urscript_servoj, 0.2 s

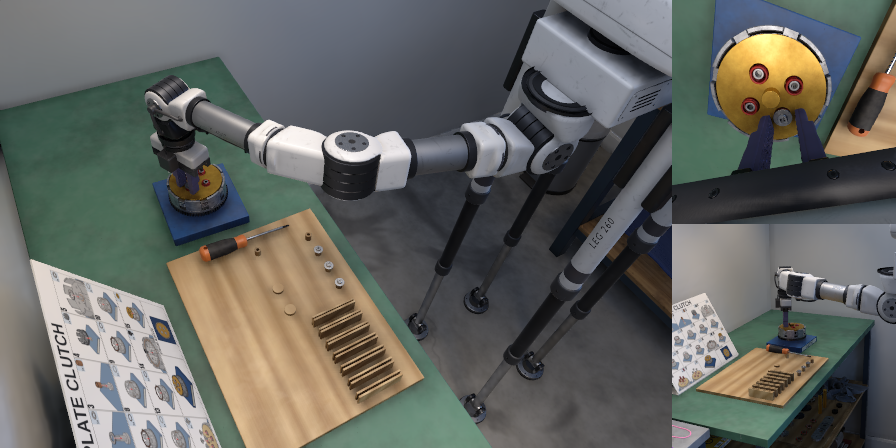R joints 5 94 98 58 83 85 89, 790 -371 105, 1 0 -100, -46 89 0, 26. Torso joints 672. Base. Camera 932 410 933, -35 -52 -78, -87 49 7
servoj([0.0901, 1.6417, 1.7108, 1.0209, 1.4435, 1.4873, 1.5598])
rq_move(196)
set_torso([0.672])
set_base([0.000, 0.000, 0.0000])

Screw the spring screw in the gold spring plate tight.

servoj([0.0831, 1.6511, 1.7249, 1.0360, 1.4297, 1.4773, 1.0466])
set_base([0.000, 0.000, -0.0003])
